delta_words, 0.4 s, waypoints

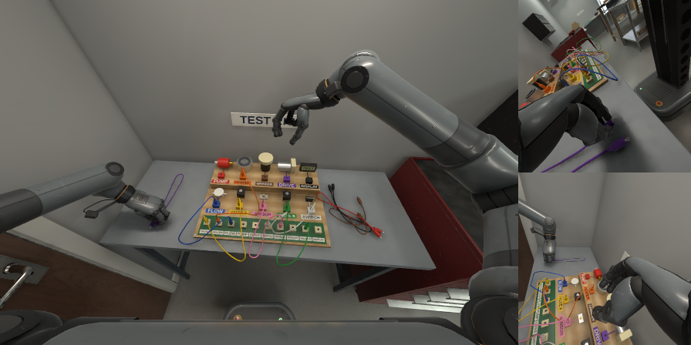R 78 307 414, -24 94 -25, -72 0 70, 37, tips 17 20 124, 26 73 125, 6 73 124, -13 40 67. L -382 611 297, 0 100 -5, -100 1 5, 7, tips 17 -35 124, 25 -59 125, 6 -57 125, -13 -42 57. Base. Head 0 49. Camera 642, 0 75 66, 100 0 0

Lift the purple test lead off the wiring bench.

R right 0 tipaway 0 open 1t500500500i500500500m500500500r500500500 L left 2 up 130 away 37 tipnear 20 ccw 17 tipleft 2 close 7t501485495i500505498m500508496r500501500 B500500500
